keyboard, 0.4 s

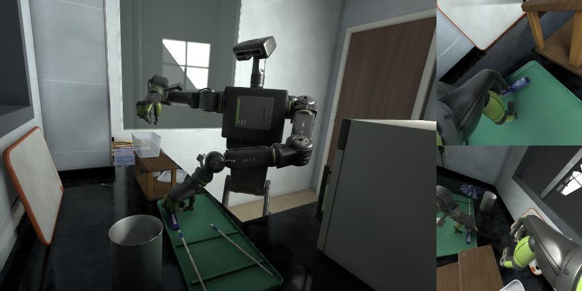R -243 132 832, 9 96 -25, -18 -24 -96, 19, tips 17 23 107, 17 71 108, 6 44 74, -10 41 66, -22 39 60. L -109 405 676, -6 100 6, 93 3 35, 16, tips 17 -25 106, 17 -69 107, 6 -44 74, -10 -41 66, -21 -39 59. Base. Camera 1214, 2 23 97, 100 -7 0

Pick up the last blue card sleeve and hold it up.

L> d11 r4 w7 index -1 -1 1
